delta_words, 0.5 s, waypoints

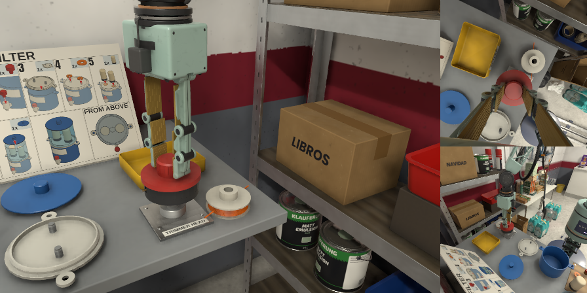R -89 300 589, -1 100 0, 74 0 -68, 51. Camera 423, 1 42 91, 100 -1 0

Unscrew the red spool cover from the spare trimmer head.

R right 2 down 1 away 1 ccw 4 open 15
